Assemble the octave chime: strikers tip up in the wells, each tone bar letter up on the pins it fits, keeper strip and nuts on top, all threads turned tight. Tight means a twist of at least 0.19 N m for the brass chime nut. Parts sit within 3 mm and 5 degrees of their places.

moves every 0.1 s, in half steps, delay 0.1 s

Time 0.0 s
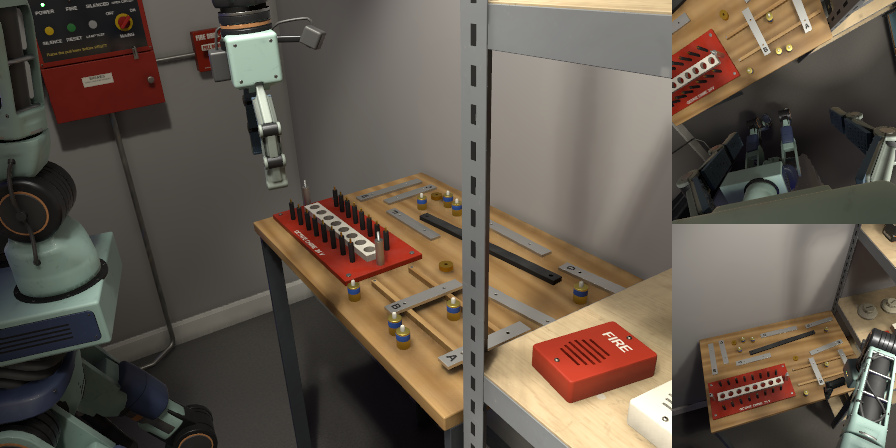C526 R472572439500600500526500403138e387495461

hold
B503498500
B512493500
B524486500
B535479500
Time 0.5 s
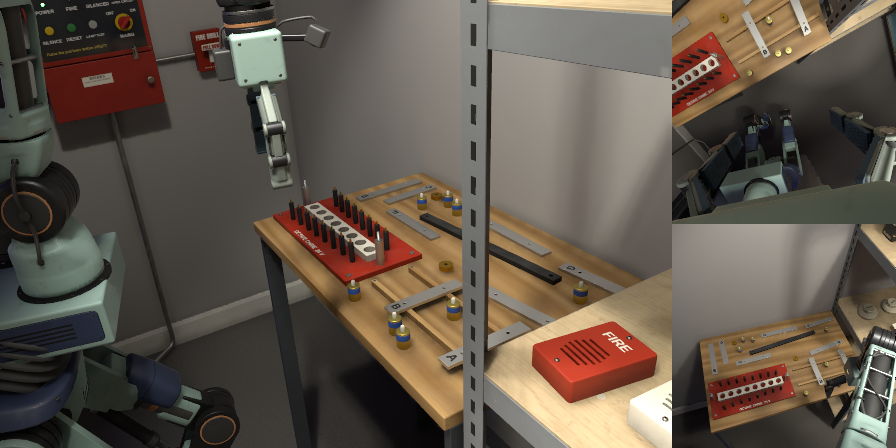C526 R477572437500600500526500403138e393495460

B543474500
B549471501
B552469501
B553468500
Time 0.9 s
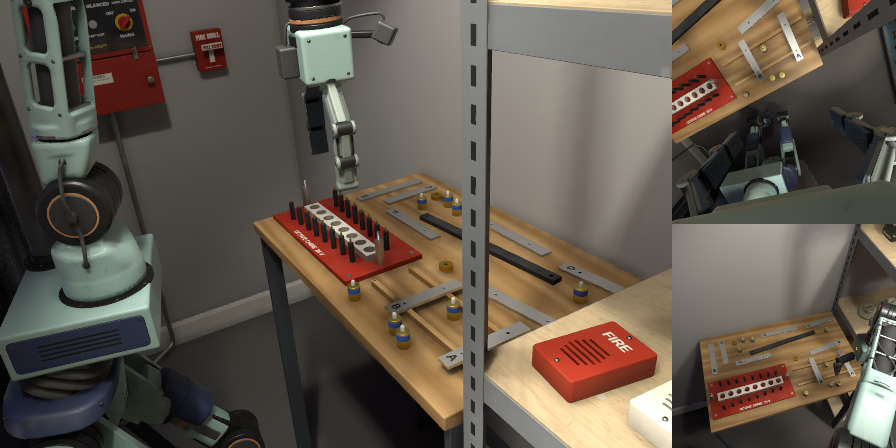C526 R500572431500600500526500403138e416495453

B551470500
B546474501
B538478501
B527483500
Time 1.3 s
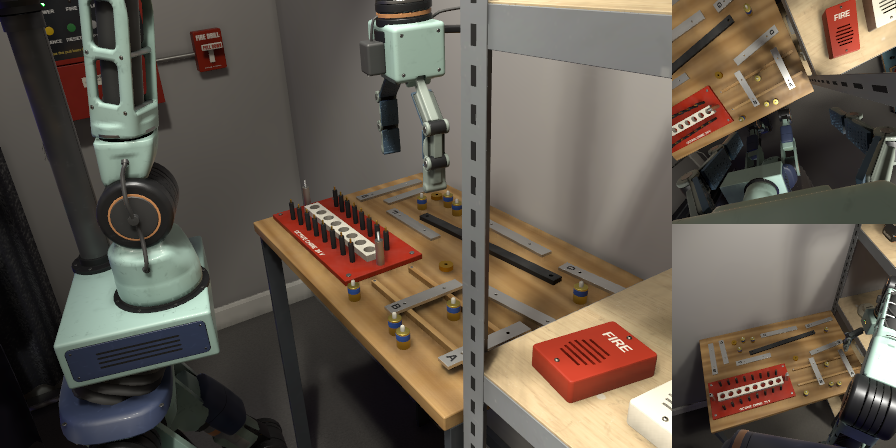C526 R524572425500600500526501403138e439495447

B516490500
hold
hold
hold
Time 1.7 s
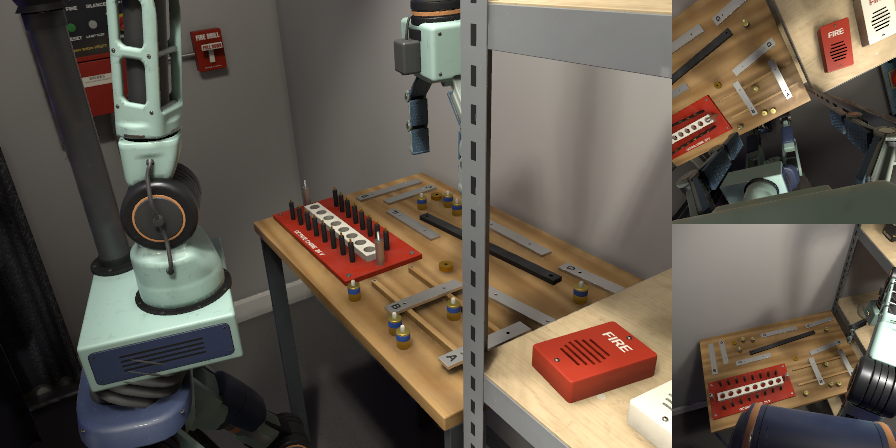C526 R528572423500600500526501403138e444495445

hold
hold
hold
R492524506500506500460
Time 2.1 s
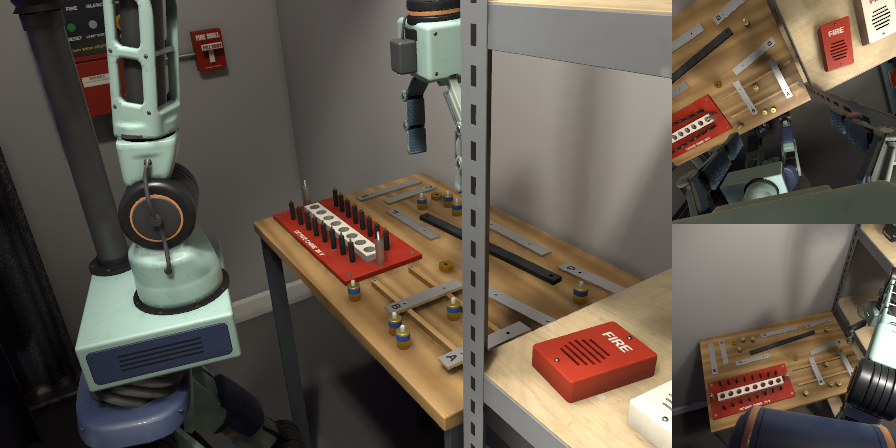C526 R528572423500600500526500403138e443495446

R486550512500514500460
R478578520500532500460
R472594523500552500460
R468602523500562500460
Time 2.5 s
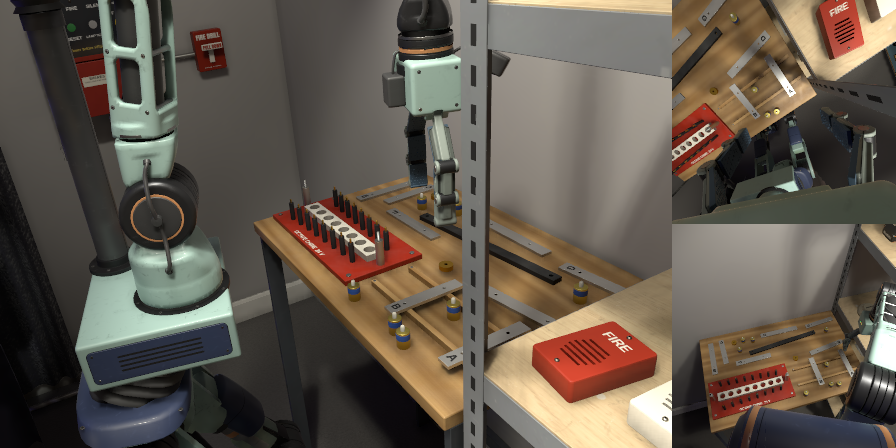C526 R523588427500600500502500400102e440495445

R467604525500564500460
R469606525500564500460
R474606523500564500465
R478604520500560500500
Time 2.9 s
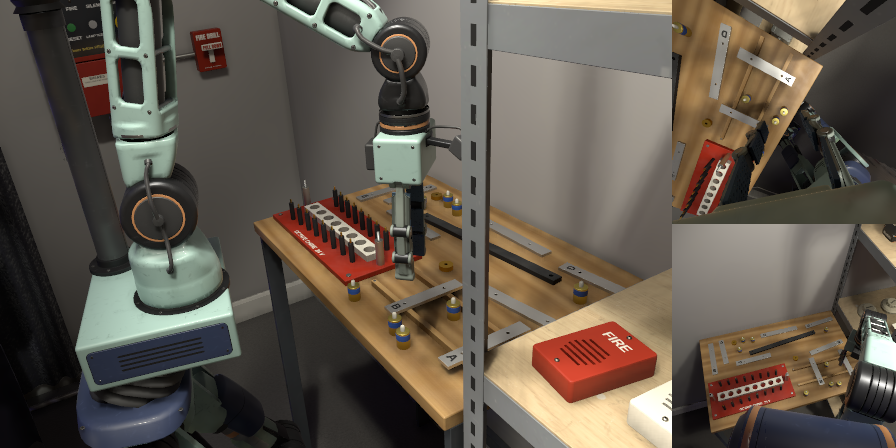C526 R517611432499600500455500411044e443495446

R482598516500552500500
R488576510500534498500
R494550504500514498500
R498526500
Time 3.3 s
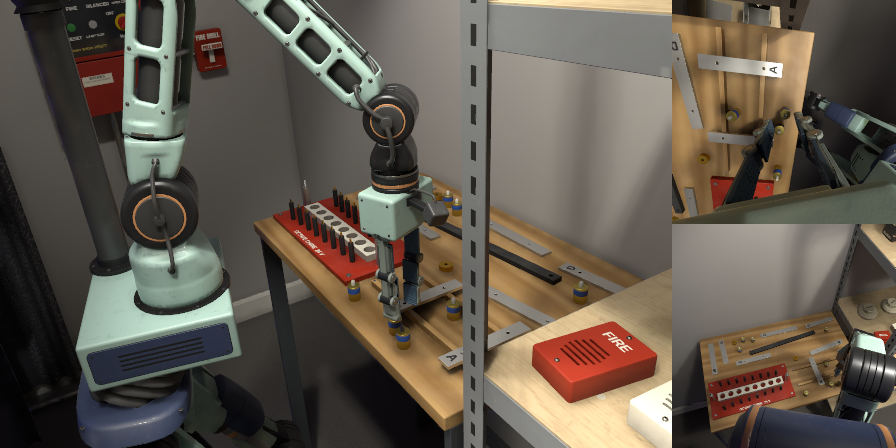C526 R514628434500600500433500426038e452497449

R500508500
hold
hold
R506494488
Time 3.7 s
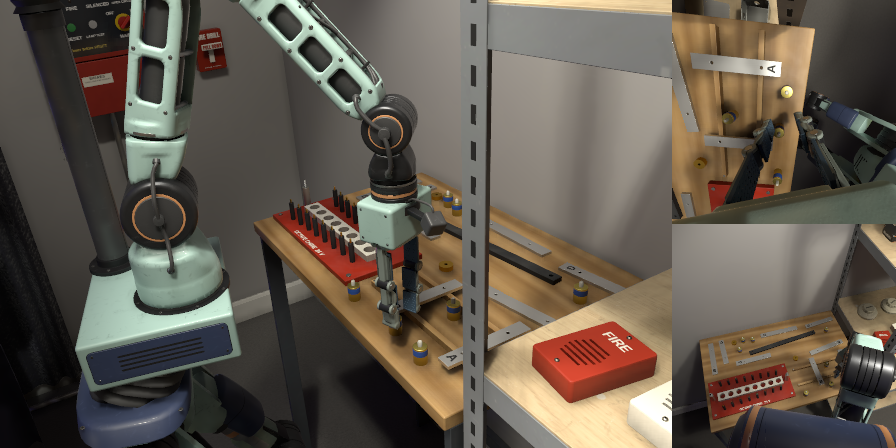C526 R514629434500600500433500426038e453497449

R515490472500502500500
R523488456
R523490450
R517502464
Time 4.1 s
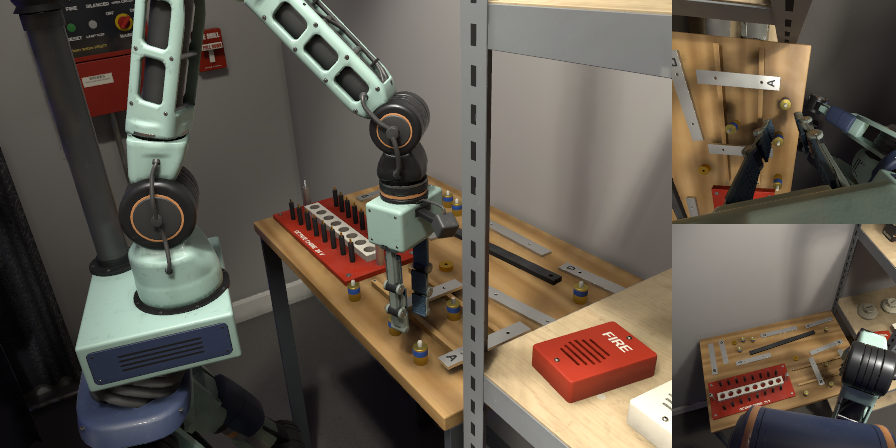C526 R518627426500600500432500426038e456498447

R508514482502500500500
R504512494
R500506498
R500500502498500500500
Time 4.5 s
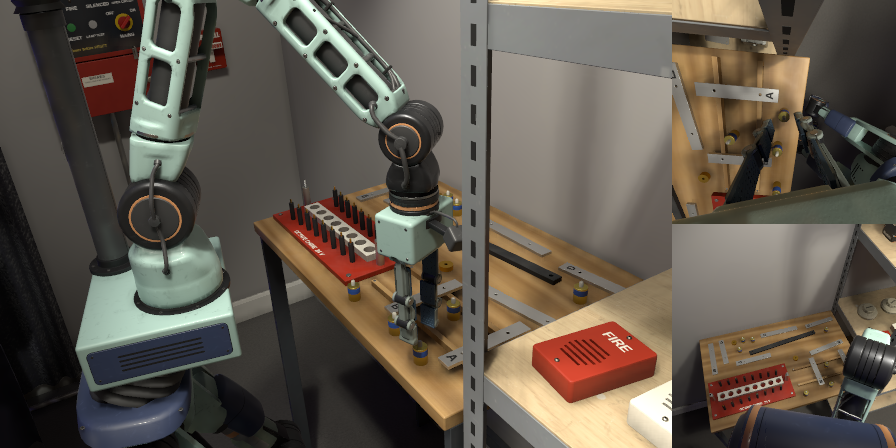C526 R519629424500600501432501426038e459499447

hold
hold
R500514498
R500528500
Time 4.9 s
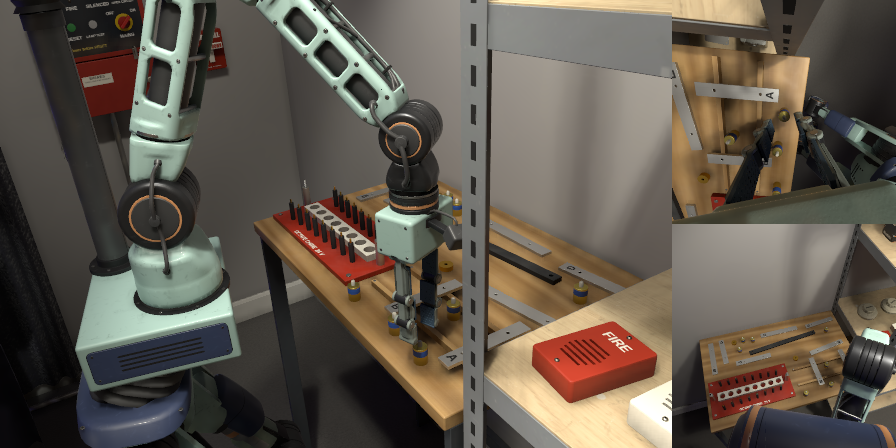C526 R519630424500600500433500426038e460500447

R500534500
R500534500
R500528500
R500520500
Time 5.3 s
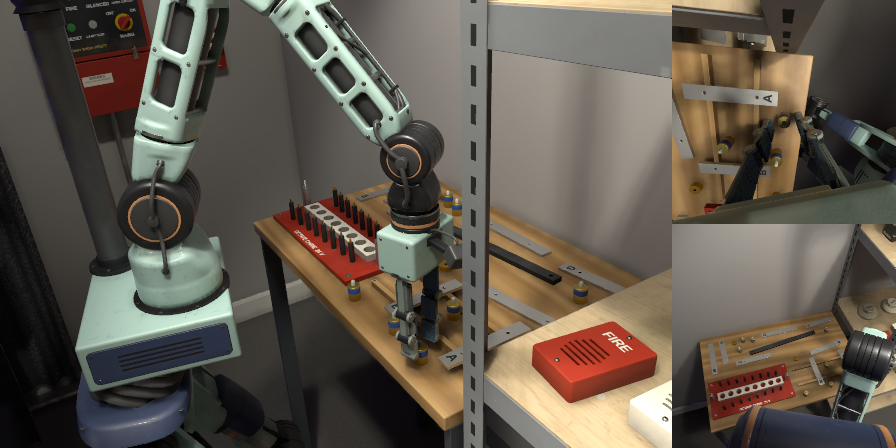C526 R519637424499600500432500426038e465502447

hold
R500502500
hold
R500500500500500498475
hold
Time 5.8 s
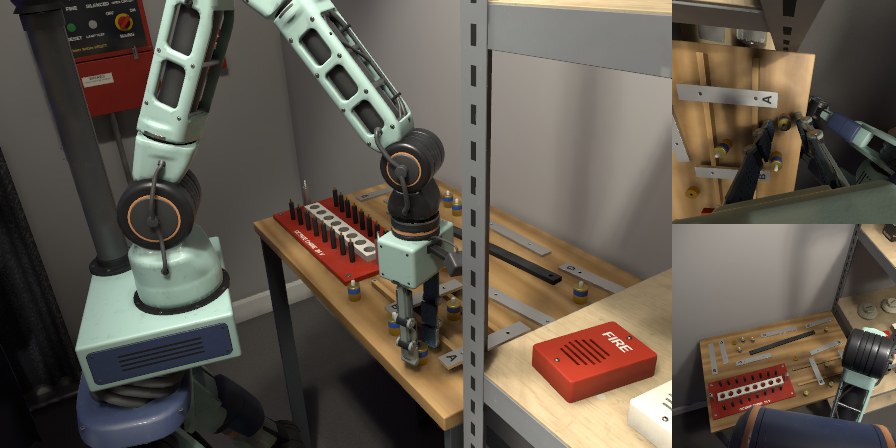C526 R519638424500600500432500426038e466502447

hold
hold
hold
hold
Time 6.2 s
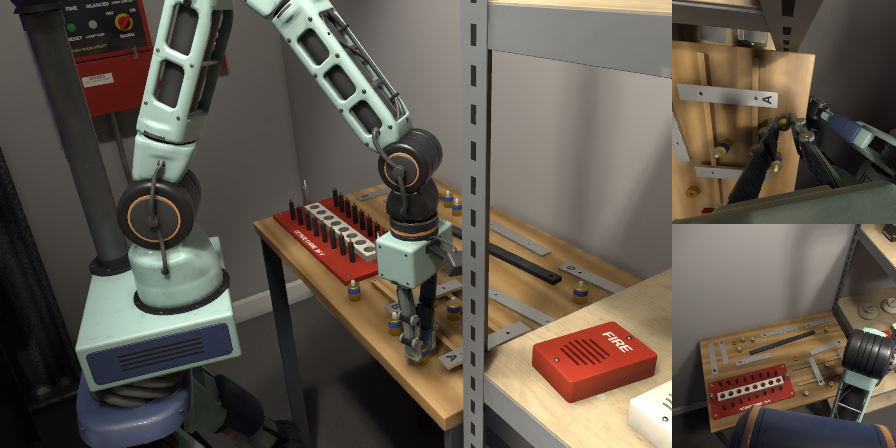C526 R519638424500600500432501426021e466502447

R500488500
R500464500500500502490
R500436502
R498410508500500500500
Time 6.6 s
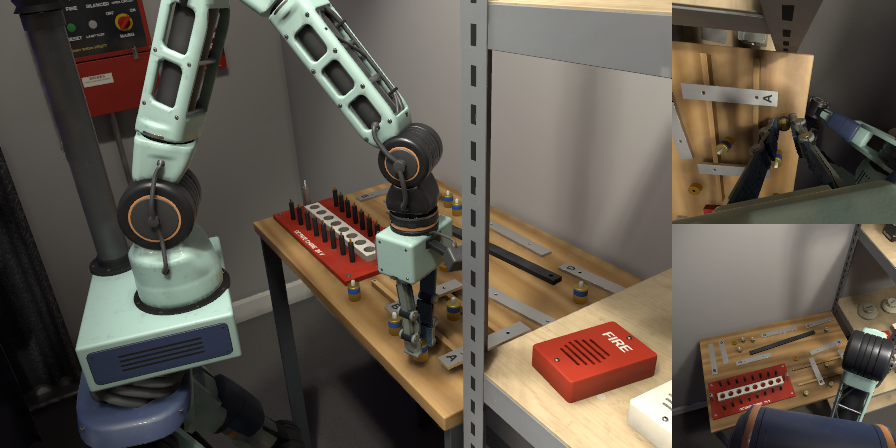C526 R519633424500600500432500426020e460500447

R493408528
R487422560500502500500
R482450588500504502500
R478474604
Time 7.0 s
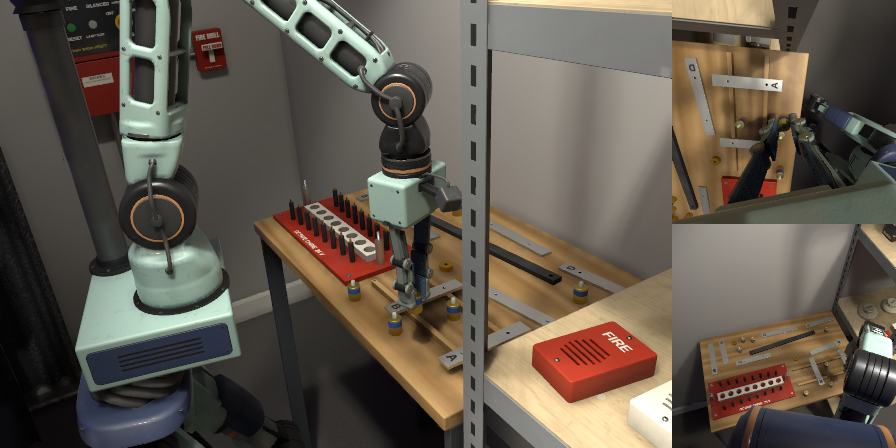C526 R517615433501600500432501427020e444495447

R478492608502504500500
R478498608502504500500
R478500610502504500500
R478500610502504500500
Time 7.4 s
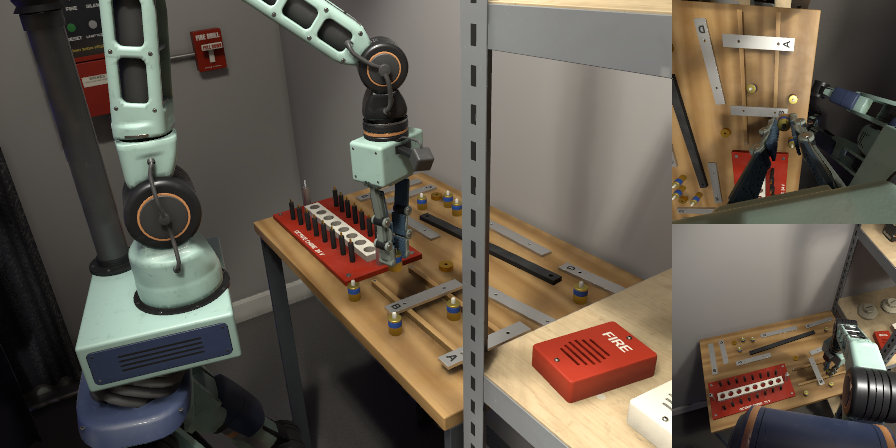C526 R512613456500600500430500429020e438495448

R478500610502504500500
R478500608
R478502608502504502500
R478502610
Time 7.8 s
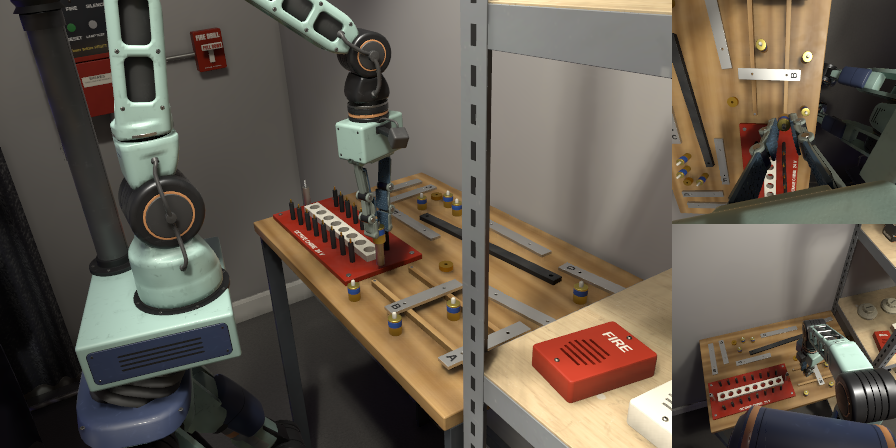C526 R507613480500600500428500431020e440495452

R478506608502504500500
R476514606502504500500
R480534594504504500500
R487560572
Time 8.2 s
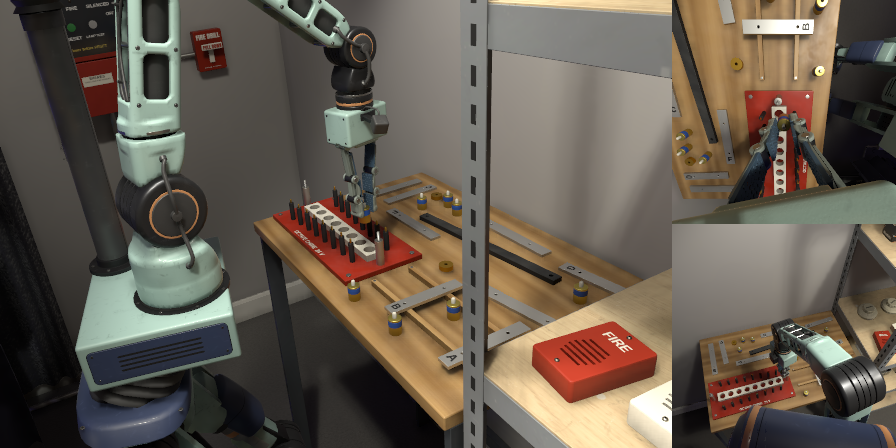C526 R502615503500600500426499433020e445497460

R491570544
R498558516
R500538500
hold
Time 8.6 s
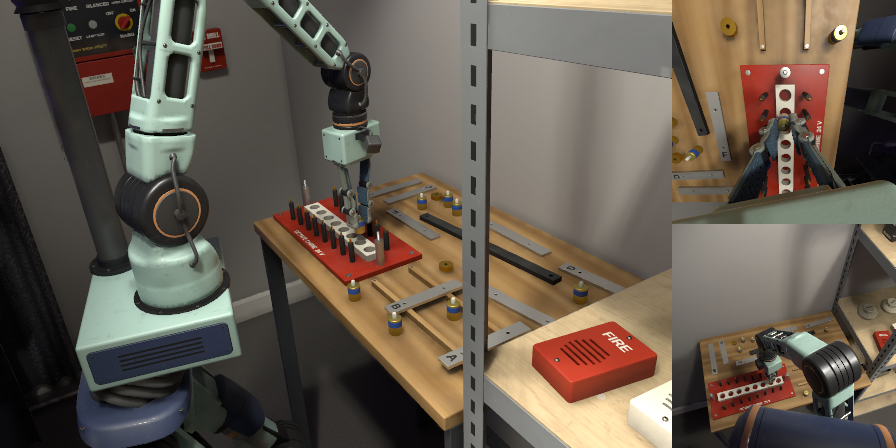C526 R500629511499600501425500433020e452500467

hold
hold
R500500500
R500502498
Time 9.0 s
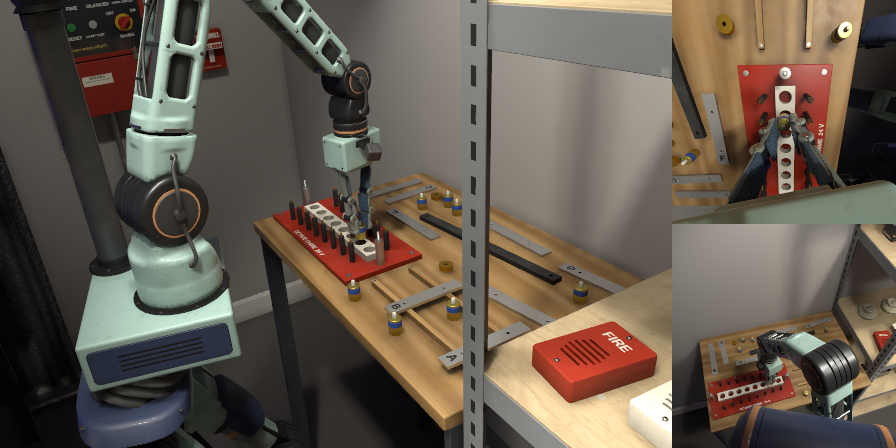C526 R500629511500600501425500434020e452500467

R498506496498502500500
R498508496
R498510498
R500510500
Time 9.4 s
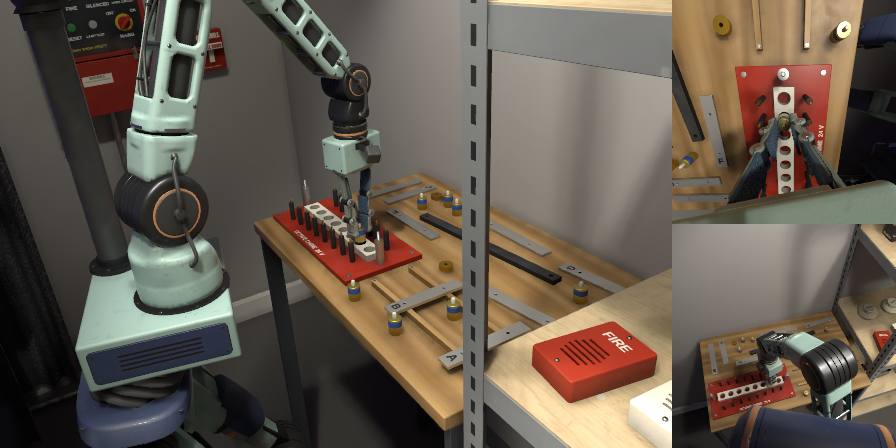C526 R500631510500600500425500434020e453500467

R500514500
R500512500
hold
R500500500
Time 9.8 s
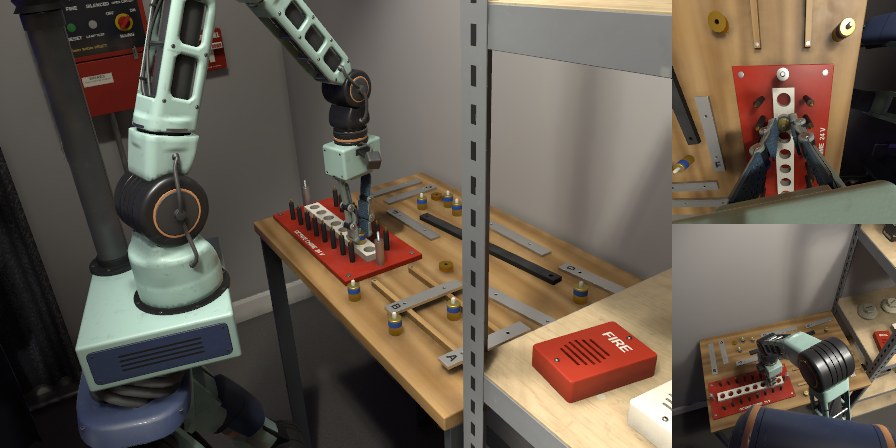C526 R500633510500600500425500434020e454501469

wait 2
R500506500
R500512500500500500510
R500510500500500500509
hold
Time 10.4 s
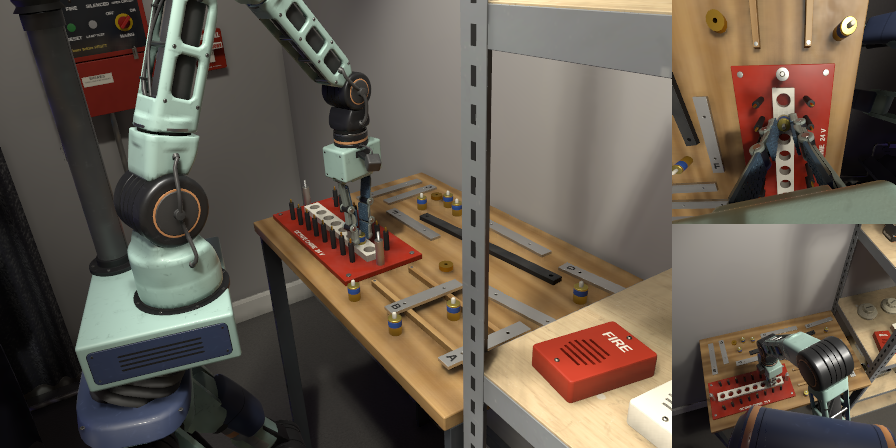C526 R500635510500600500425500434020e455501469

hold
hold
hold
hold
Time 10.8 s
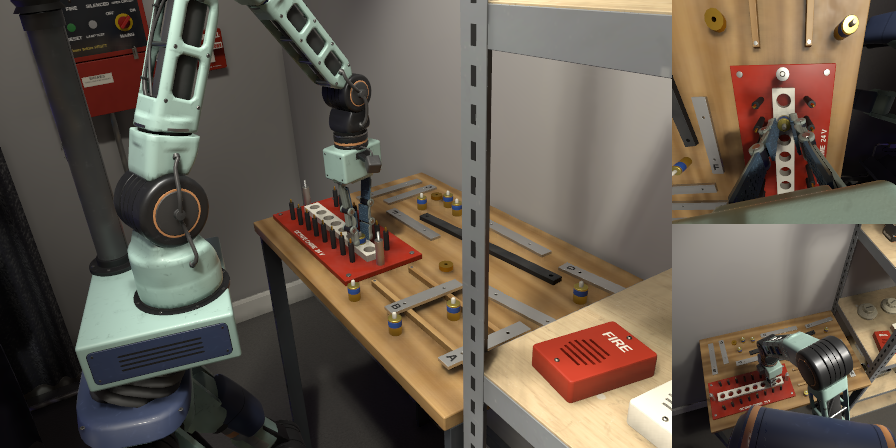C526 R500635510500600500425500434029e455501469

hold
R500496500
R500476500
R500450496
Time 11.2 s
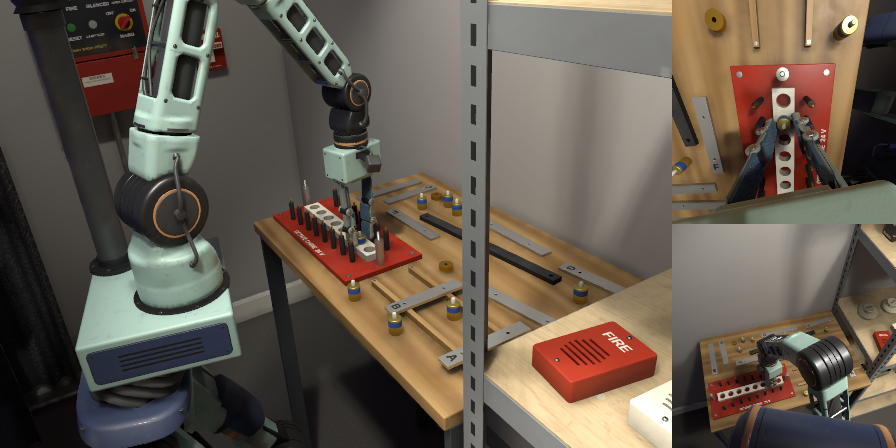C526 R500633510500600500425500434029e454500468

R497428474
R493422446500500500508
R490440418
R488468400
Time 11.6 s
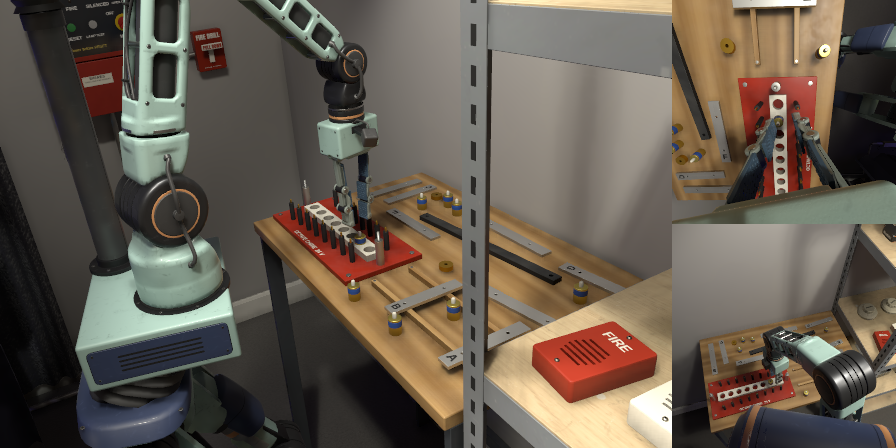C526 R499618499500600501425501434038e442496456

R486494390
R486508388
R488530400
R490550416
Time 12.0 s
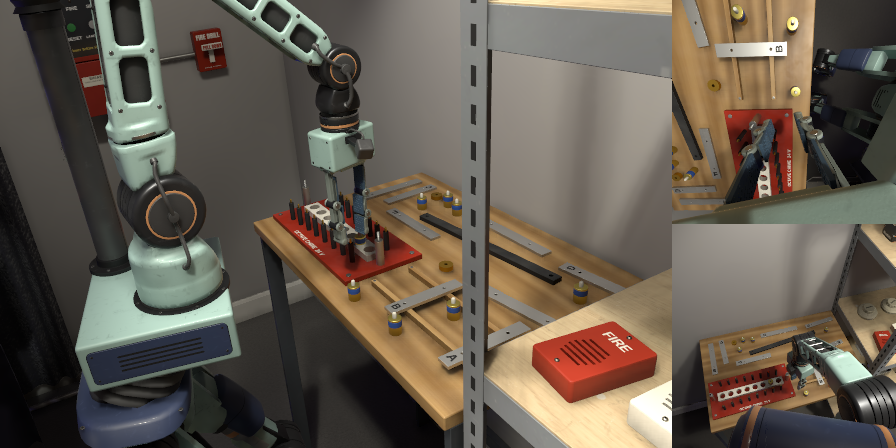C526 R496620476500600501425501434037e433494448

R495554448
R498546480
R500528496
hold
